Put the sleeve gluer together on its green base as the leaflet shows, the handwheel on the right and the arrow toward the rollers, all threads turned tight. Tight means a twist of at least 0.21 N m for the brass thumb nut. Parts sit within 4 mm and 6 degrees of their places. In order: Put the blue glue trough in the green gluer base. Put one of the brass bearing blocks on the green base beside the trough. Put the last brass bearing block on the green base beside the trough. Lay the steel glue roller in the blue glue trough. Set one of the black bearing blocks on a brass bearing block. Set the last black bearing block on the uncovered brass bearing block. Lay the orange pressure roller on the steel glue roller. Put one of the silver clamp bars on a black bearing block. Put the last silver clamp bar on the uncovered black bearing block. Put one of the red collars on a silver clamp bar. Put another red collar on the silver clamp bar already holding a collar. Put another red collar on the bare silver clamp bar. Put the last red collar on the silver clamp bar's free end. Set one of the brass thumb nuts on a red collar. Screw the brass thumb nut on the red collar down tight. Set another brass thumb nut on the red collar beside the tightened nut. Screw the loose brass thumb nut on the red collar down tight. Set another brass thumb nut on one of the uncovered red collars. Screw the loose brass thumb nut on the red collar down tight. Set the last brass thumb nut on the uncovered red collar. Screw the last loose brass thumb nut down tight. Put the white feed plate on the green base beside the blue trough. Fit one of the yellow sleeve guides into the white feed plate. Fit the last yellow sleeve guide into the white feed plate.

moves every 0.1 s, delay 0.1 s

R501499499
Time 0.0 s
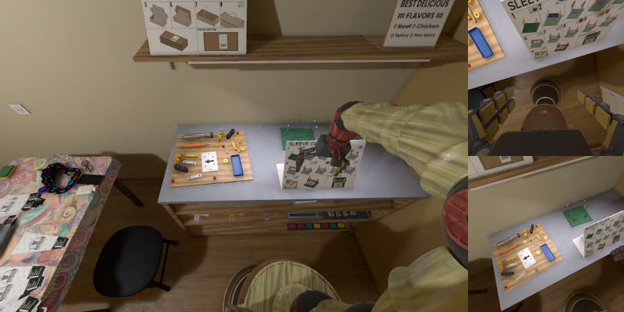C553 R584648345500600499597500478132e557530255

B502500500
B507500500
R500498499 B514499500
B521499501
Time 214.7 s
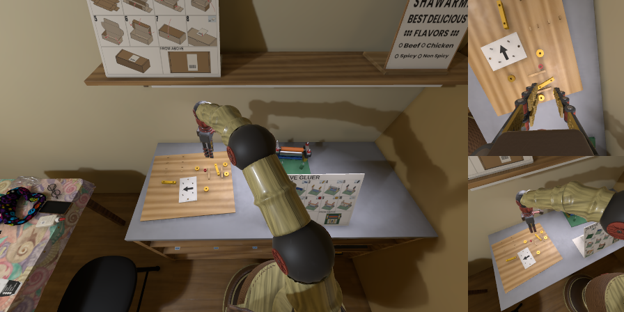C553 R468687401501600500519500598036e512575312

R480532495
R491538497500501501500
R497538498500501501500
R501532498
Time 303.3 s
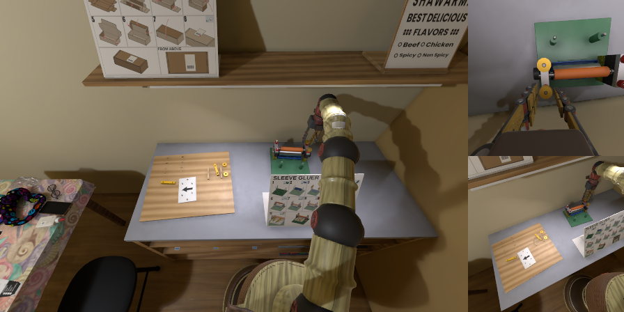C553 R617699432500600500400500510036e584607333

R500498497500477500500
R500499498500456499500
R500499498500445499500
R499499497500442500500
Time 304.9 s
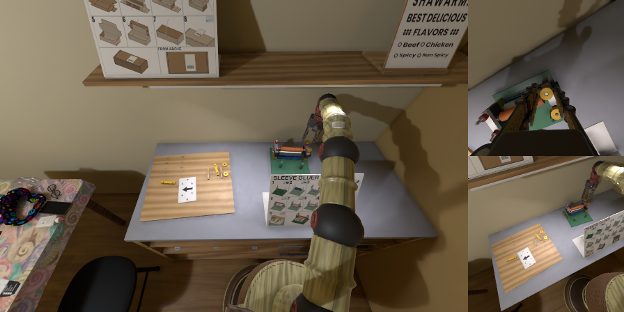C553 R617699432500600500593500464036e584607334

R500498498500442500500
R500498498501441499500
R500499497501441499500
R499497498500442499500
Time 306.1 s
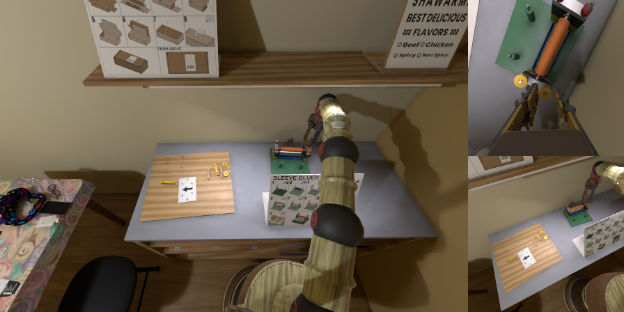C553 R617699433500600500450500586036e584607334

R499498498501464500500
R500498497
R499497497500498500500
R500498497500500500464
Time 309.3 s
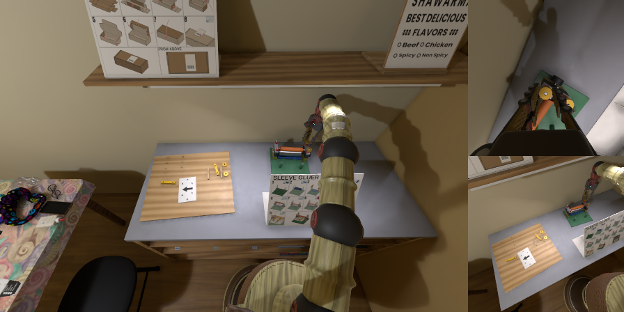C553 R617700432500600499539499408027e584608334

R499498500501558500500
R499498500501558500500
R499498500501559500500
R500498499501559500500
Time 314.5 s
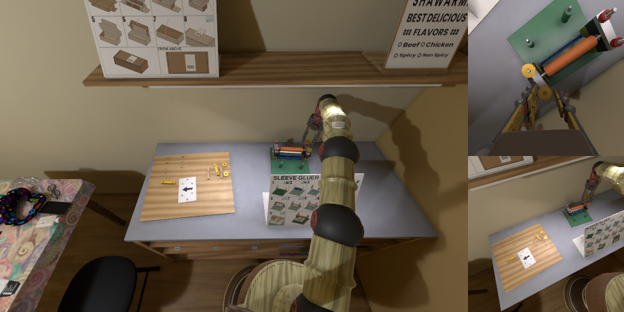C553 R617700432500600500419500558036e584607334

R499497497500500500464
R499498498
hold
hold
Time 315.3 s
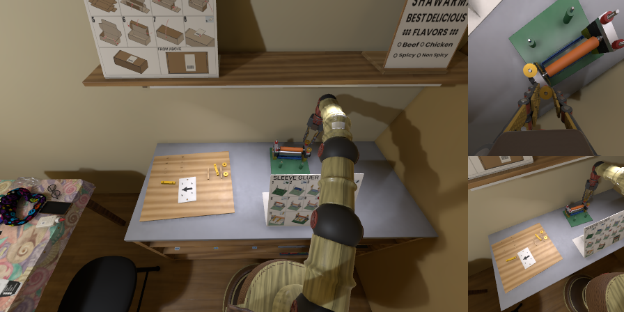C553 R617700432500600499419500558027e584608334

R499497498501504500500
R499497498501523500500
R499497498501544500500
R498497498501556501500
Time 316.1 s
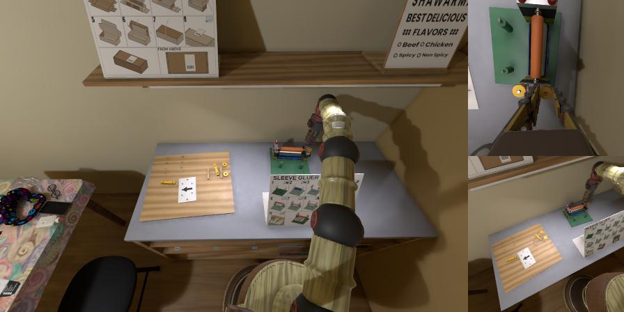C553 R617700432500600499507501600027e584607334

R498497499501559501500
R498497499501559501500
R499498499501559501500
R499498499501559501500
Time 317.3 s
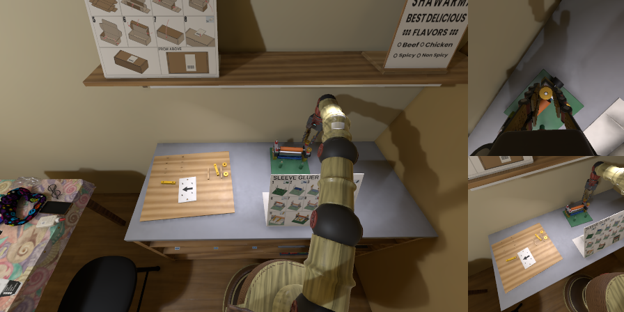C553 R617700432500600499557499418027e584608335

R500498499501559500500
R500498499501558500500
R500498499501558500500
R500498499501558500500
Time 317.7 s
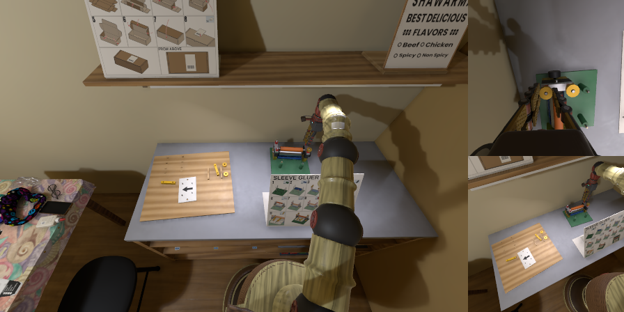C553 R617700432500600499478499402027e584608334

R500498499501559500500
R500498499501559500500
R499498498501559500500
R499498498501558500500
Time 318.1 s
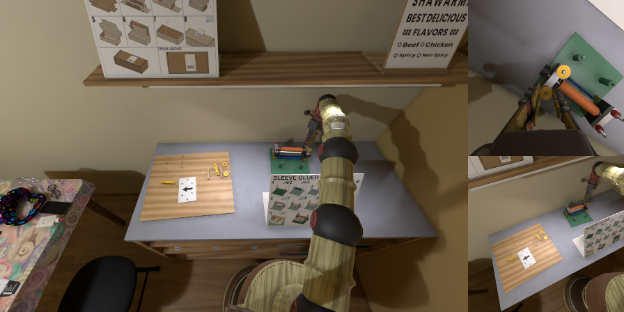C553 R617700432500600499413499450027e584609334

R499498498501554500500
R499498498501536500500
hold
hold
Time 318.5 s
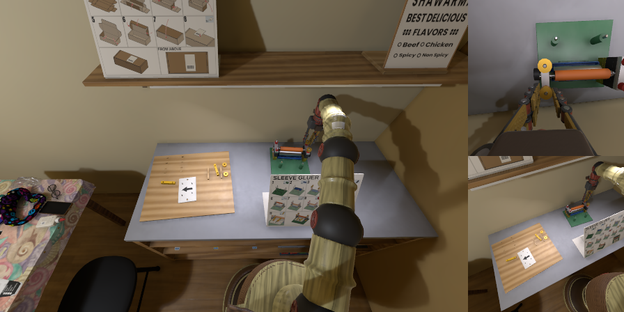C553 R617700432500600500400500510027e584608334

hold
R499497498501500500510
R499497498501500500509
hold
hold
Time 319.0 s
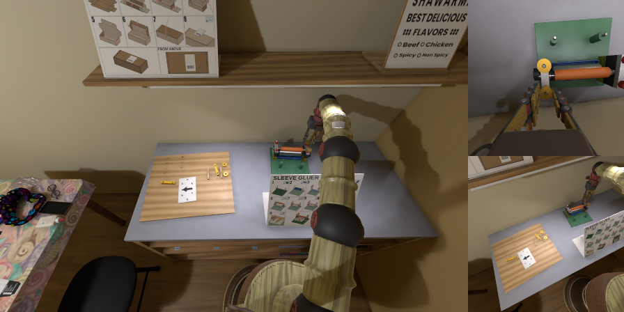C553 R617700432500600500401500510028e584607334

hold
hold
R500499498500488500500
R500499498500466500500
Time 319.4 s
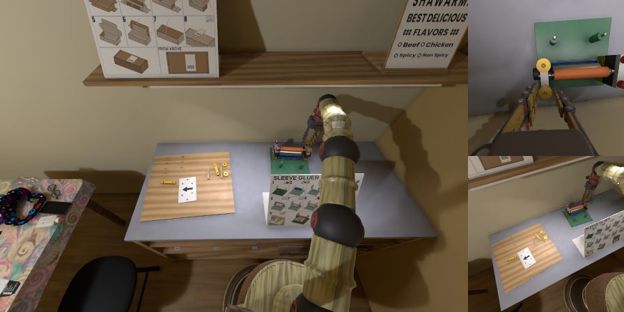C553 R617700432500600500400500510036e584606334

R500499498500449500500
R500498497500442499500
R500498497500441499500
R499497498500441499500
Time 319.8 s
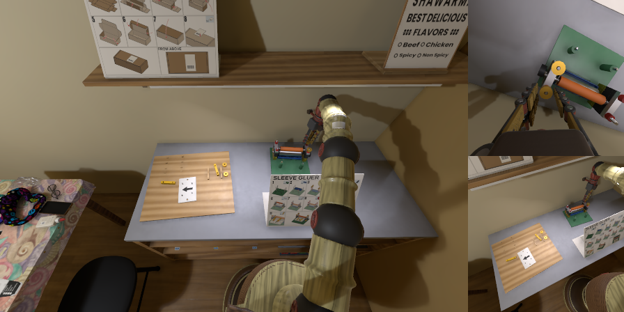C553 R617700432500600500413500451036e584607334

R499498498500442500500
R499498498500442500500
R500498497500442499500
R500498497500442499500
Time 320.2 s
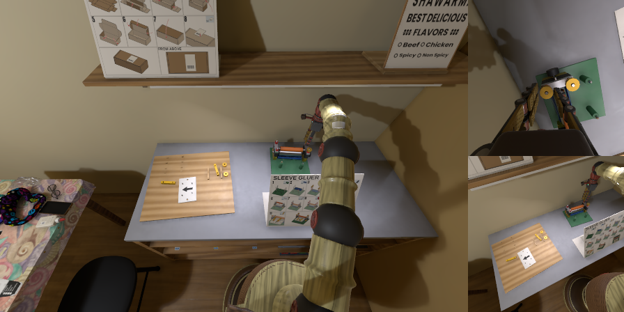C553 R617700432499600500476500403036e584607334

R500498498500442500500
R500499498500441500500
R500499498500441499500
R499497497500442499500
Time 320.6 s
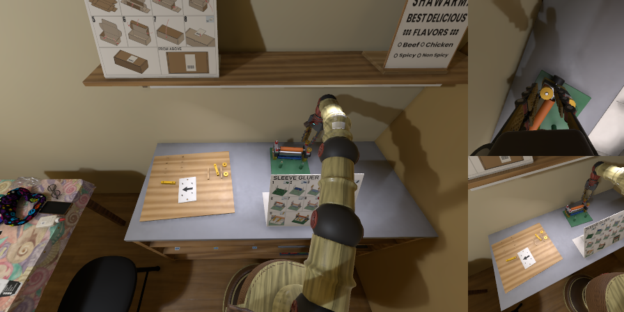C553 R617700432499600500555500417036e584608334

R499497497500442500500
R500498498500442500500
R500499498500441499500
R500499498501441499500
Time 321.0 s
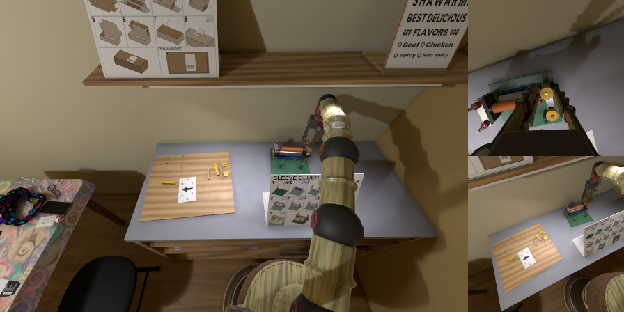C553 R617700432499600500599501483036e584608334

R499498498501442500500
R500497497500442500500
R500498497500442499500
R500498498500441499500
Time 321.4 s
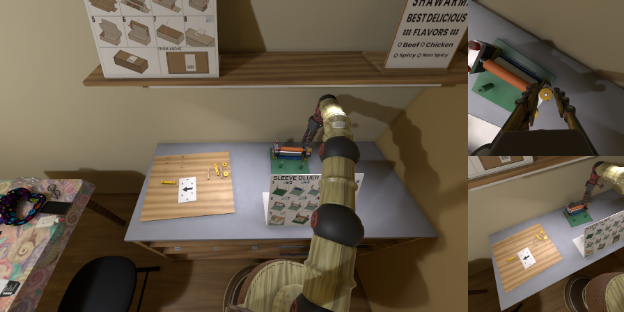C553 R617700432499600500579501561036e584607334

R499498498500441499500
R499499497500442499500
R499498498500442499500
R500498498500442500500
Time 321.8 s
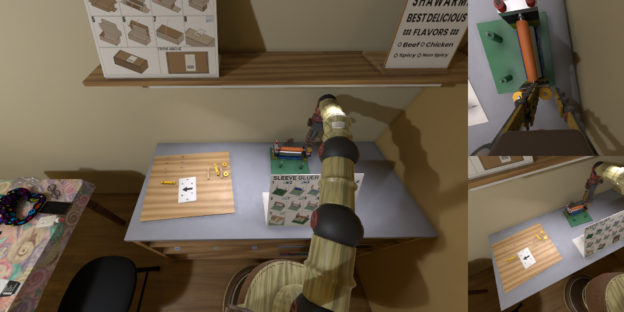C553 R617700432500600500509500600036e584607334

R500498498500442500500
R500498497501442500500
R499498497501454500500
R499498497500475500500
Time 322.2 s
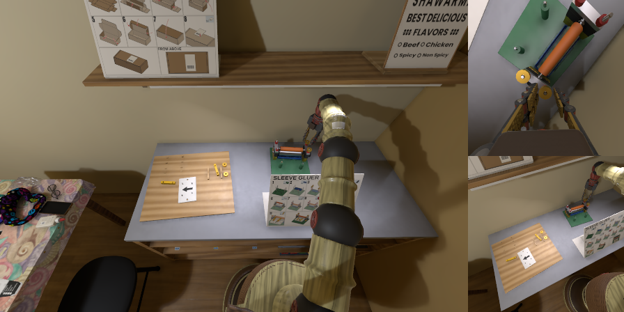C553 R617700432500600500433500575036e584607334

hold
hold
R500498498501501500464
hold
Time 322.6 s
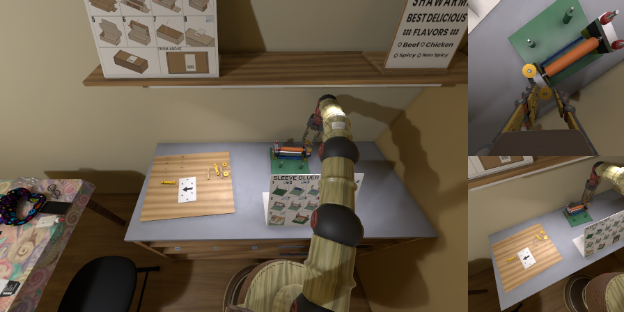C553 R617700432499600500419500558036e584608334

hold
hold
hold
hold
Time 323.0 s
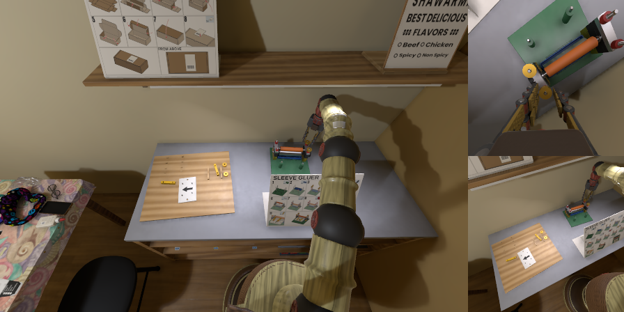C553 R617700432499600500419499559030e584607334

hold
hold
R499498498500512500500
R499498498500534500500
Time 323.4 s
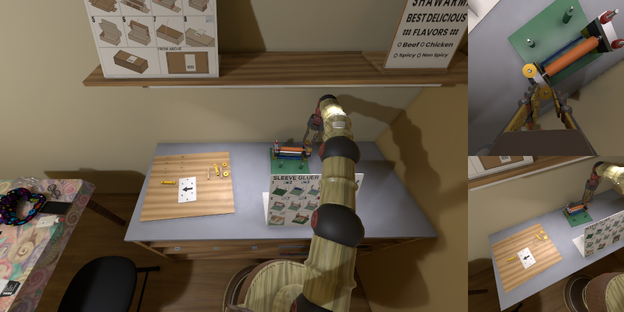C553 R617700432499600500419499559027e584607334

R499498498500551500500
R499498498500557500500
R499498498500558501500
R499498498500559501500
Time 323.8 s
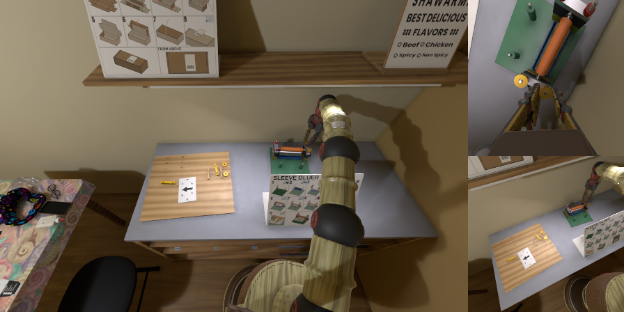C553 R617700432500600500467500594027e584607334

R499498498500559501500
R499498498500558501500
R498498498500558501500
R498498499501559501500
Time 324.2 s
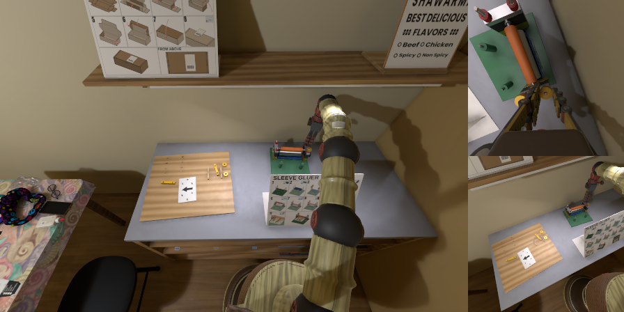C553 R617700432500600500546500589027e584607334

R498498499501559501500
R498498499501558501500
R498498499501558501500
R498498499501559501500
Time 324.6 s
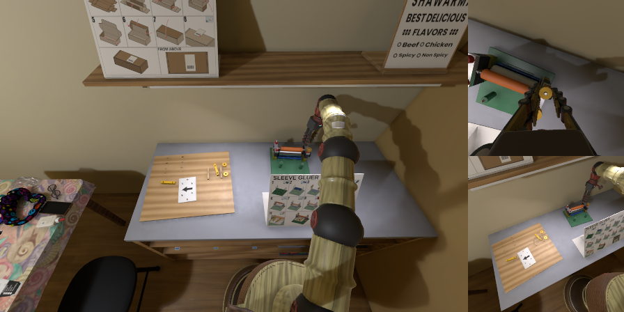C553 R617700432500600500596500526027e584607334

R498498499501559501500
R499498500501558501500
R499498500501558501500
R499498500502559501500
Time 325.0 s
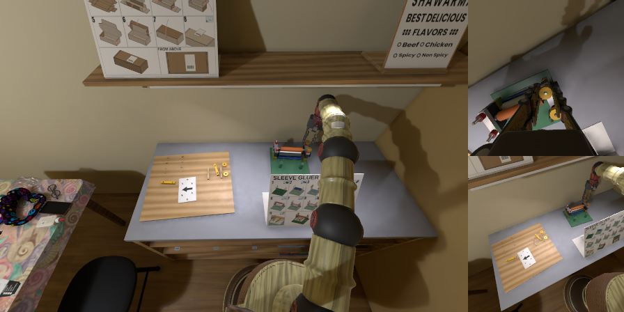C553 R617700432500600499585499447027e584608334

R499498500502559501500
R499498500502558501500
R499498500501558501500
R499498500501559501500
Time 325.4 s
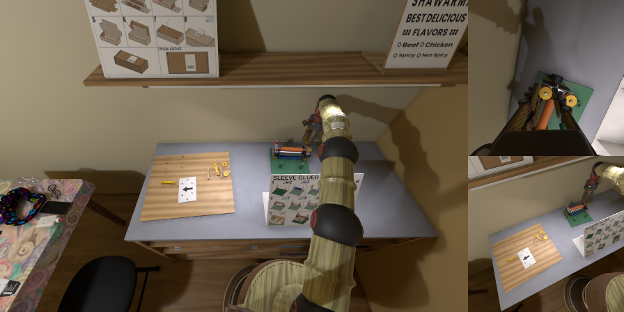C553 R617700432500600499519499402027e584608334

R500498500501559501500
R500498499501558500500
R500498499501558500500
R500498499501559500500
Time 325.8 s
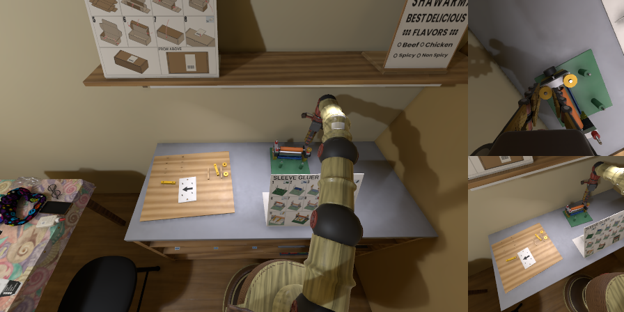C553 R617700432500600499441499419027e584608335

R500498499501559500500
R500498499501559500500
R500498499501546500500
R500498498501524500500
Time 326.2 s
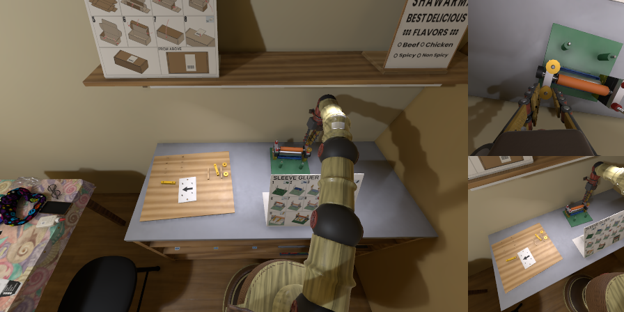C553 R617700432500600499401500489027e584608334

R500498498501507500500
hold
hold
hold
hold
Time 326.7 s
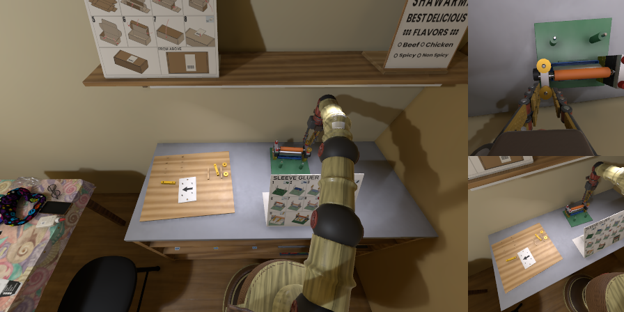C553 R617700432500600500400500510027e584607334

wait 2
R500498497501500500510
R500498497501500500509
hold
R500498498500500500500
hold
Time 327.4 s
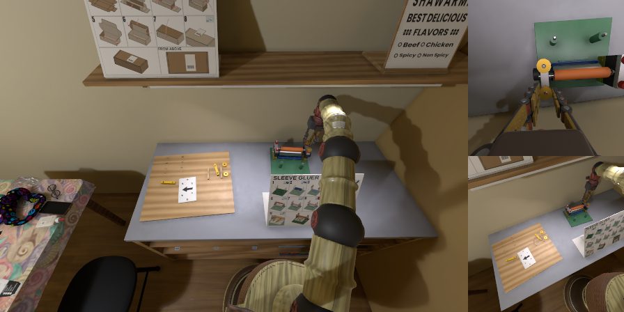C553 R617700432500600500401500510027e584606333

hold
R499498497
hold
R499499497500488500500
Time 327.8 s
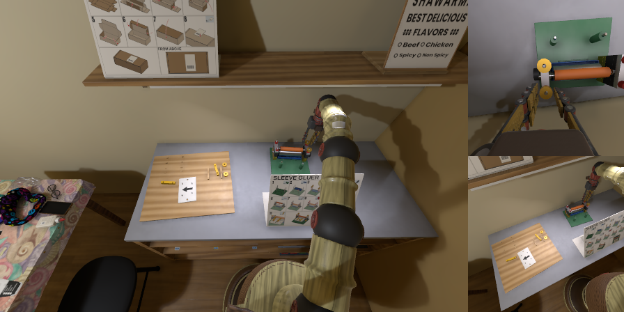C553 R617700432500600500401500510036e584607334

R499499498500466500500
R500499498500449500500
R500498498500443499500
R500498497500442499500
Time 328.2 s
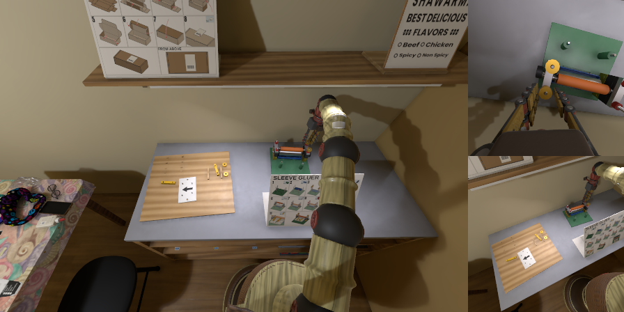C553 R617701432499600500404499470036e584607334

R499497498500442499500
R499498497500442500500
R500498498500442500500
R500498498500443500500
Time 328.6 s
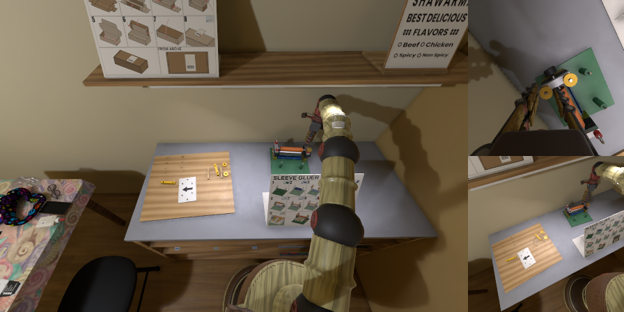C553 R617700432500600500456500410036e584607334

R500498498500443499500
R500498497500442499500
R500498497500442500500
R499498497500442500500
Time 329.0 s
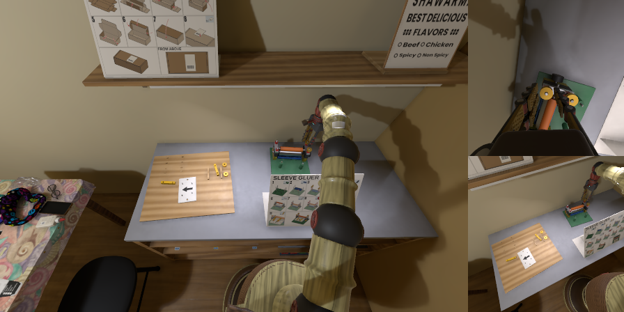C553 R617700432500600500535500406036e584607334

R500499498500442500500
R500498498501442499500
R500499498500443499500
R499497498500443499500
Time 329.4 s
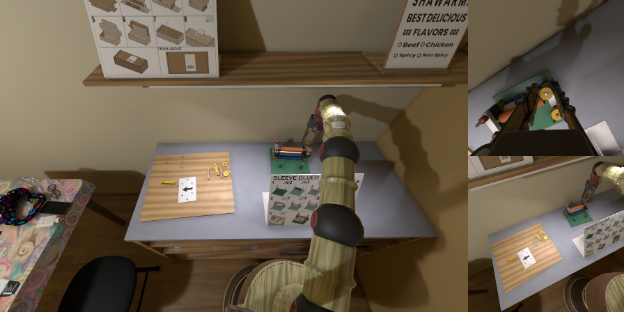C553 R617701432500600500592500461036e584607334

R499499497500442500500
R499498498500454500500
R500498498500476500500
hold
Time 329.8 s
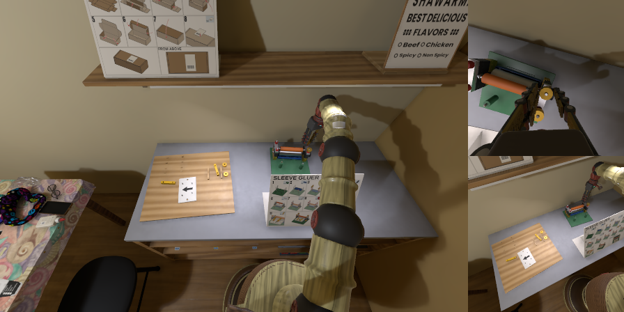C553 R617700432499600500594501535036e584607334

hold
R500497497501500500464
hold
hold
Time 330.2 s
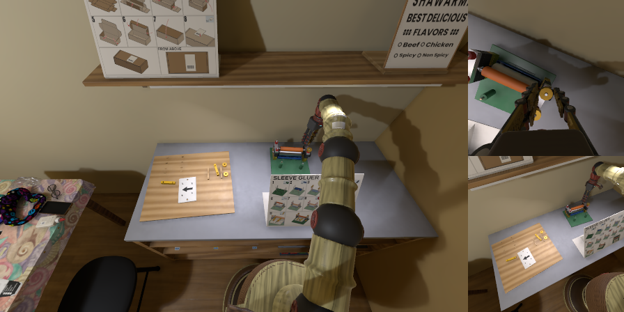C553 R617701432499600500591501541036e584607333

hold
hold
hold
hold
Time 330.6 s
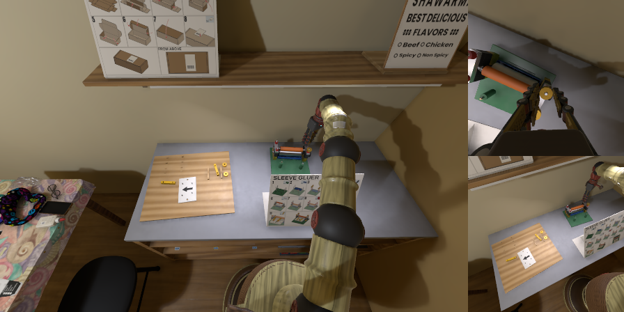C553 R617700432499600500591500541028e584606333

hold
hold
hold
R499498498500511500500
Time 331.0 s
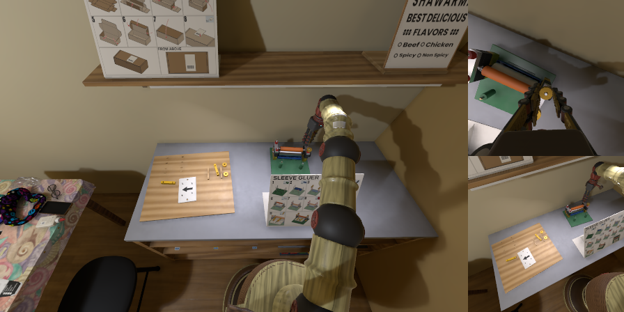C553 R617700432499600500591501541027e584606333

R499498498500531500500
R499498498500546500500
R499498498500552500500
R499498498500552501500
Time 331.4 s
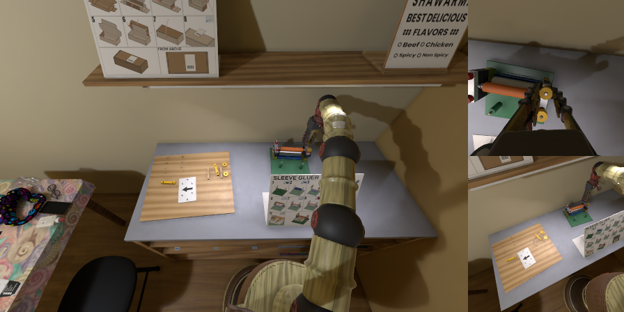C553 R617700432500600500600500506027e584606333

R499499498500552501500
R499499498500552501500
R499499498500553501500
R499499498500553501500
